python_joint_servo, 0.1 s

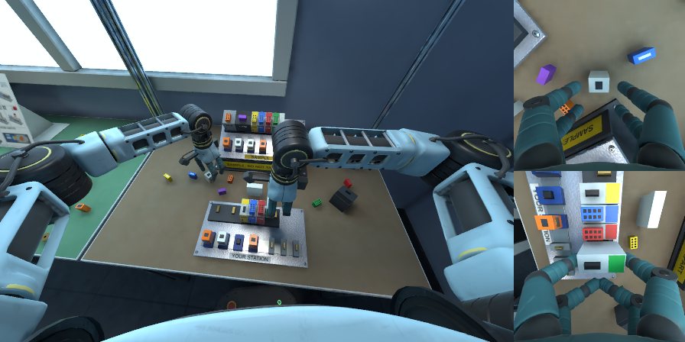R joints 83 38 -84 126 -94 94 -83, 350 -81 119, 1 1 -100, 98 -17 1, 47, tips 18 -29 130, 19 34 131, -19 5 125, -19 -6 124. L joints 84 28 -94 77 -94 82 93, 544 134 47, 0 1 -100, 72 69 0, 46, tips 19 31 131, 19 -31 131, -19 -31 131, -19 30 131. Torso joints 656. Base. Camera 129 -5 550, 62 -5 -78, -7 -100 0
right.servo_j([1.446, 0.668, -1.467, 2.195, -1.644, 1.642, -1.447])
right.gripper.move(0.047)
right.move_thumb(0.018, -0.029, 0.130)
right.move_index(0.019, 0.034, 0.131)
right.move_middle(-0.019, 0.005, 0.125)
right.move_ring(-0.019, -0.006, 0.124)
left.servo_j([1.463, 0.491, -1.648, 1.336, -1.637, 1.428, 1.617])
left.gripper.move(0.046)
left.move_thumb(0.019, 0.031, 0.131)
left.move_index(0.019, -0.031, 0.131)
left.move_middle(-0.019, -0.031, 0.131)
left.move_ring(-0.019, 0.030, 0.131)
torso.move(0.656)
base.move(0.000, 0.000, 0.000)

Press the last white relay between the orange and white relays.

right.servo_j([1.397, 0.662, -1.517, 2.185, -1.723, 1.597, -1.449])
right.gripper.move(0.032)
right.move_thumb(0.018, 0.000, 0.120)
right.move_index(0.019, -0.011, 0.112)
right.move_middle(-0.019, -0.008, 0.116)
right.move_ring(-0.019, 0.008, 0.116)
left.servo_j([1.437, 0.485, -1.659, 1.321, -1.654, 1.398, 1.613])
left.move_ring(-0.019, 0.031, 0.131)
